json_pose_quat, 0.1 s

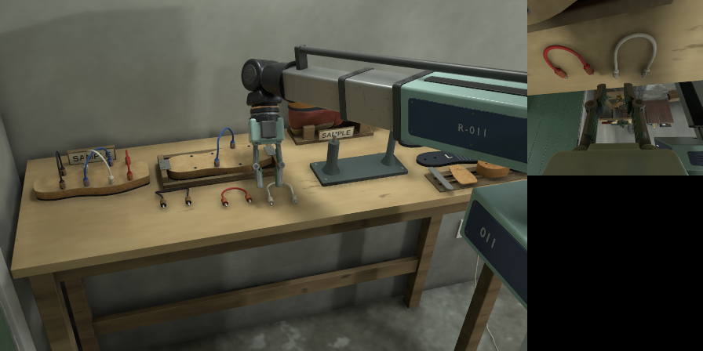R 346 -506 52, 7 55 -83, -99 13 0, 29. Camera 622 396 713, -23 -79 -57, -96 27 2
{"arm": {"position": [0.346, -0.506, 0.052], "rotation": [0.216, -0.633, 0.719, 0.190], "gripper": 0.029}}

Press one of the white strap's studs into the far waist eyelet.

{"arm": {"position": [0.343, -0.505, 0.045], "rotation": [0.220, -0.630, 0.719, 0.194]}}
